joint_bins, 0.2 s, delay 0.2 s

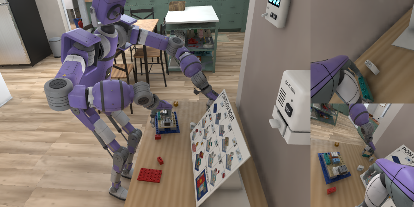R joints 96 72 -78 109 104 -52 -32, 456 -231 167, -7 4 -100, 49 87 0, 51, tips 15 2 124, 15 91 125, 6 44 74, -10 40 66. L joints 97 26 -98 70 40 -49 71, 645 112 22, 0 1 -100, -100 -4 0, 38, tips 15 -10 124, 15 -83 125, 7 -44 66, -10 -41 58. Torso joints 415. Base. Camera 789 -979 761, -37 77 -52, 92 39 -7

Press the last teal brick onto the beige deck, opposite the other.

128 128 128 128 128 128 128 135 128 128 128 128 128 128 128 128 128 128 128 128 142 139 129 150 138 118 121 62 128 128 128 128 128 128 128 127 127 128 127 127 128 128 128 128
